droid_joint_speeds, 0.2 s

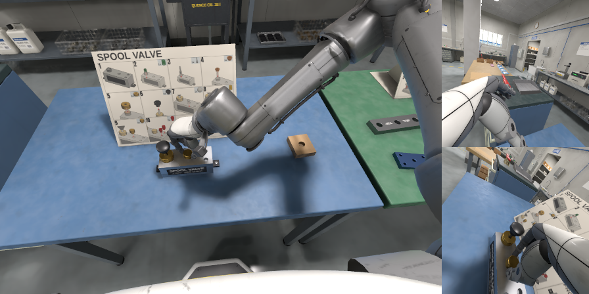R joints 96 39 -116 128 24 -39 90, 474 61 83, 0 0 -100, 55 84 0, 14, tips 15 28 135, 16 68 136, 7 47 81, -11 44 72. L joints -29 81 58 144 -135 98 -57, 412 515 330, 75 6 -66, -7 -98 -17, 104, tips 9 10 133, 25 -112 135, 6 -113 135, -11 -113 131. Torso joints 739. Base. Head -6 54. Camera 127 -5 578, 58 -6 -81, -10 -100 0

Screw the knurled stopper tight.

[0.00, -0.01, 0.01, 0.00, 0.01, -0.02, 0.02, 1.00, 0.005, 0.054, -0.016, 0.009, -0.051, -0.015, 0.000, 0.000, -0.021, 0.000, 0.000, -0.016, 0.00, 0.00, 0.00, 0.00, 0.00, 0.00, 0.00, 0.00, 0.000, 0.000, 0.000, 0.000, 0.000, 0.000, 0.000, 0.000, 0.000, 0.000, 0.000, 0.000, 0.000, 0.000, 0.000, 0.00, 0.00, 0.00]
